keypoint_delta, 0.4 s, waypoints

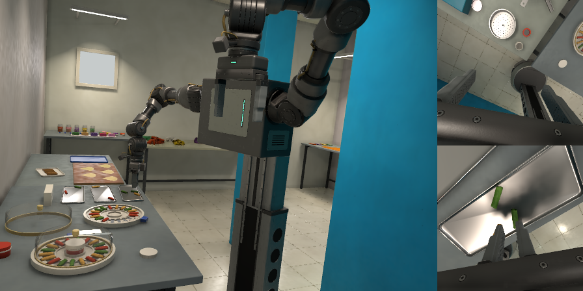R -386 459 1695, 0 100 0, -2 0 100, 20. L 42 22 741, 0 100 0, -66 0 75, 110. Base. Camera 509, 1 13 99, 100 -9 0

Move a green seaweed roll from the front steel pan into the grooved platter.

R500505513494501502503500501 L500500499 B500500500
